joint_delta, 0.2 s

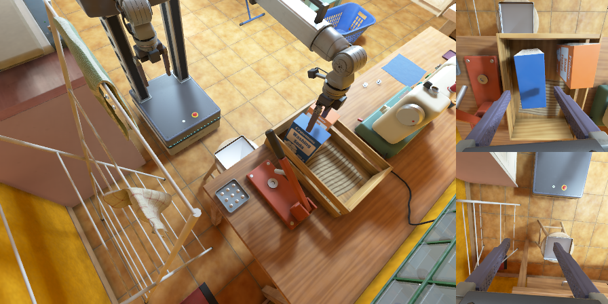R joints 8 2 10 0 -90 -8, 458 -227 999, 0 0 -100, 0 100 0, 80. L joints -4 232 232 -1 -84 9, 938 115 1000, 11 1 -99, -10 100 0, 80. Torso joints 748. Camera 1064 -424 1613, -31 32 -89, 61 79 6

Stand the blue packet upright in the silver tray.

T499
